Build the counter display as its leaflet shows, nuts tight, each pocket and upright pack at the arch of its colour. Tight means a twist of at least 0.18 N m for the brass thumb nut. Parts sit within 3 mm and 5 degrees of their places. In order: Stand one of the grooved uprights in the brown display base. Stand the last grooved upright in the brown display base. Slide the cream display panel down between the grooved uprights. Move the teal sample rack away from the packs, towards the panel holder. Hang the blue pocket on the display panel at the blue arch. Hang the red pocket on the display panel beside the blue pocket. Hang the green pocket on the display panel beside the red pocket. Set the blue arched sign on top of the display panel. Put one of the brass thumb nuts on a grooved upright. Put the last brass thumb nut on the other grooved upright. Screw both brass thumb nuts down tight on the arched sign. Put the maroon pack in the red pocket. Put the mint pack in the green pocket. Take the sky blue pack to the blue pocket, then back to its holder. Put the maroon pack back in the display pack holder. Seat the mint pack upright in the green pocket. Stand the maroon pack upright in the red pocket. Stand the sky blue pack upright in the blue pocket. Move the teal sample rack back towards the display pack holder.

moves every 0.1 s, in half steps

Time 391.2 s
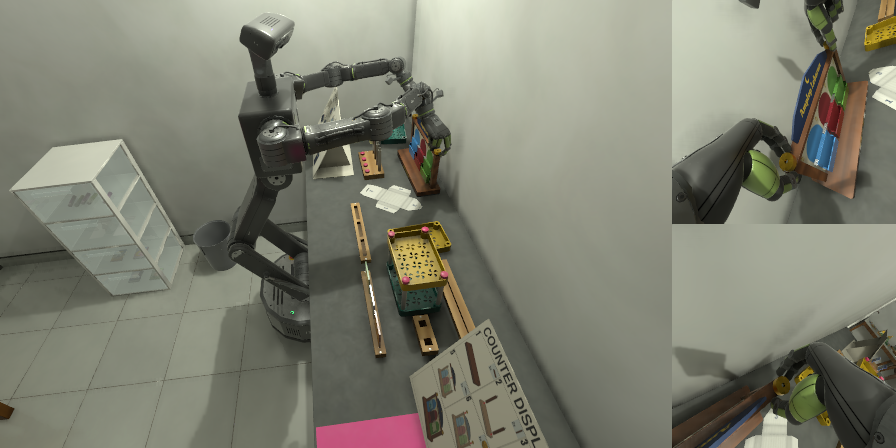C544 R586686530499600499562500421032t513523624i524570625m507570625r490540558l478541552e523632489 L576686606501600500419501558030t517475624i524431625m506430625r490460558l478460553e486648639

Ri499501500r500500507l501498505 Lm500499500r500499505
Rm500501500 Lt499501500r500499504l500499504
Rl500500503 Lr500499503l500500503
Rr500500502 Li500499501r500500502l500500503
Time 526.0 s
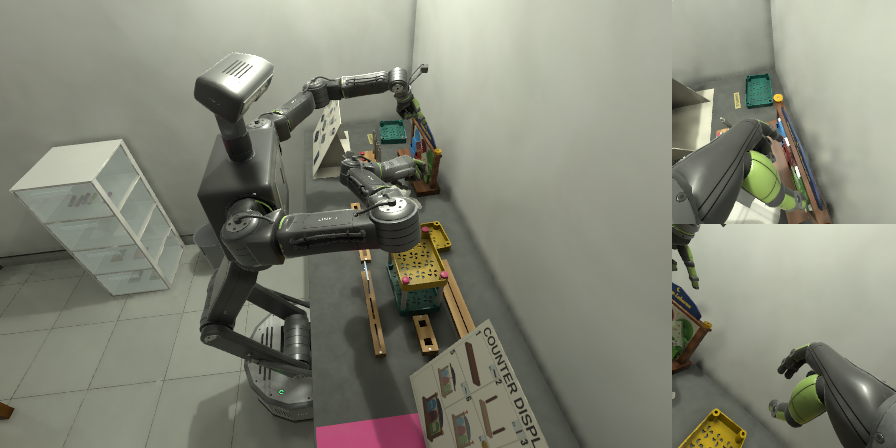C544 R547663456554582519577443528039t515520624i523574625m507574625r490540566l479539559e522620367 L571671563553581477512466407059t515504624i515403625m506457574r490460566l478461559e472632553

R461514524499498504500 L479562560480502495500
R475508512500498503500 L490576548483502495500
R489502503 L501578537484500496500
L504576531489498497500e515522493
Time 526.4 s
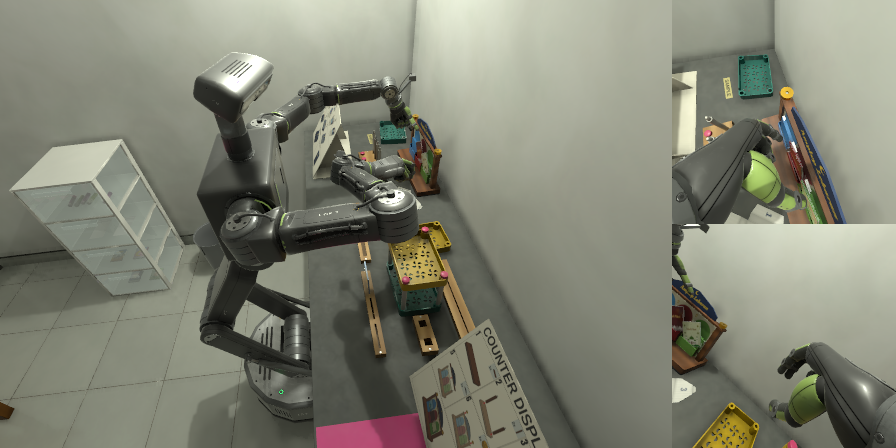C544 R541666460551584519578445530039t515520624i523574625m507574625r490540566l479539559e523622372 L569687574556575465510452413059t515504624i515403625m506457574r490460566l478461559e468638555

L503556520491500497500e514518491
L500534514494500497500
L497514506
L497502500
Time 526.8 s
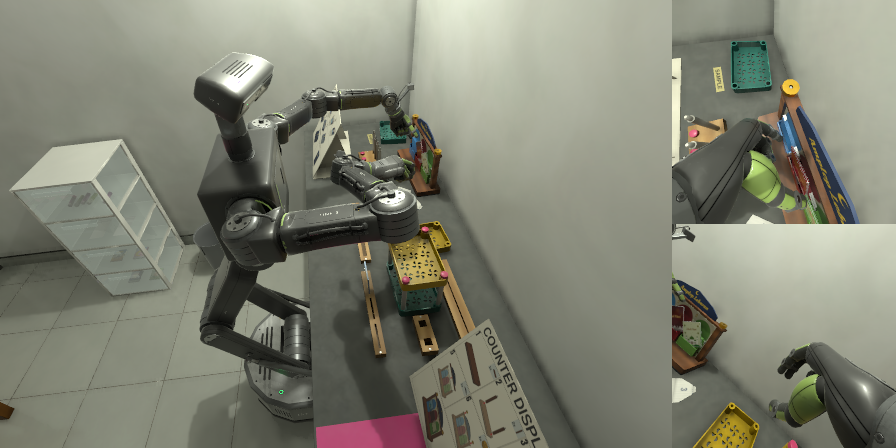C544 R541666460551584519578445530039t515520624i523574625m507574625r490540566l479539559e523622373 L570696578557573461509448415059t515504624i515403625m506457574r490460566l478461559e470641554

hold
hold
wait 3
L498494496
hold
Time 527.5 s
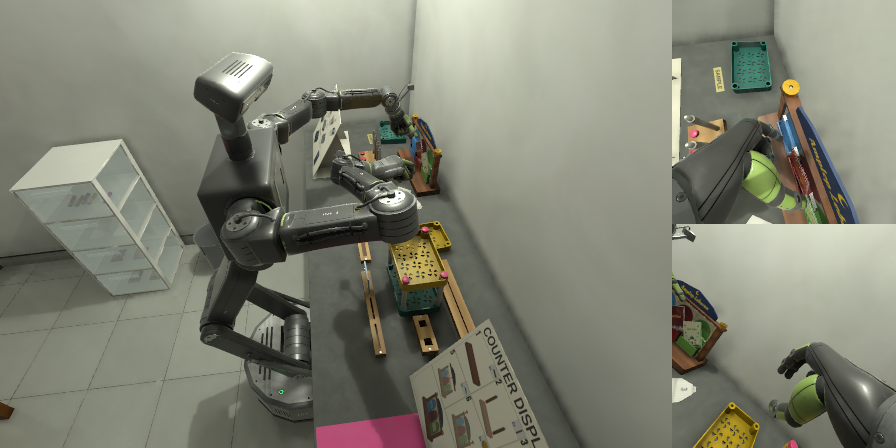C544 R541666460551584519578445530039t515520624i523574625m507574625r490540566l479539559e523622373 L570696578557573462509448415059t515504624i515403625m506457574r490460566l478461559e470641554

hold
hold
L503500497503498500500t500497501i500503501
L507506496504496501500t500492501i500508501m500500497r500500498l501500498
L510510493506494503500t500498500i500503500m500499500r500500501l501500500
